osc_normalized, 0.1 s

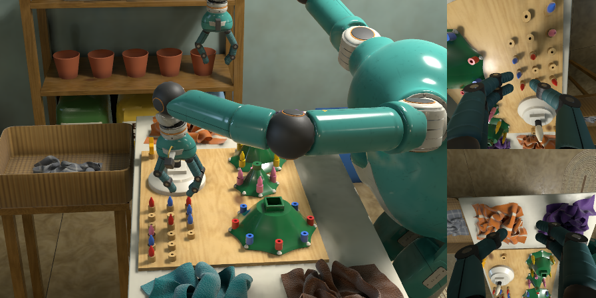R 462 -443 964, 0 0 -100, -100 -1 0, 47, tips 0 -32 145, 12 32 147, -12 31 147. L 591 137 871, -9 -9 -99, 96 -29 -7, 26, tips 0 22 145, 12 -21 147, -12 -21 147. Base. Camera 631 1543 1714, -9 -88 -47, -100 9 1

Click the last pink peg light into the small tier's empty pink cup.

[0.000, 0.000, 0.000, 0.000, 0.000, 0.000, 0.26, 0.000, 0.000, 0.000, 0.000, 0.000, 0.000, 0.000, 0.000, 0.000, 0.112, 0.075, -0.006, -0.015, 0.018, 0.120, 0.60, 0.000, 0.000, 0.000, 0.000, 0.000, 0.000, 0.000, 0.000, 0.000, 0.000, 0.000, 0.000]
